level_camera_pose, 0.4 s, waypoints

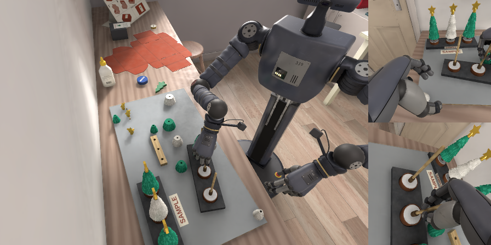R 96 757 456, -1 100 2, -39 2 -92, 0, tips 15 37 124, 23 53 125, 6 50 125, -9 41 63, -21 40 57. L 318 684 342, -36 87 35, 73 4 68, 56, tips 15 -11 124, 24 -82 126, 7 -82 126, -10 -40 65, -21 -39 60. Base. Camera 883, 1 75 66, 100 -1 0
R524689364499600502461502408000t500500500i500500500m500500500r500500500l500500500 L579671335464587535573504568056t500500500i500500500m500500500r500500500l500500500 B500500500

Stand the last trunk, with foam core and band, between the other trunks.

R524690364498600502461502408000t500502500i500498499 L579671335464587535573503568056l499500500
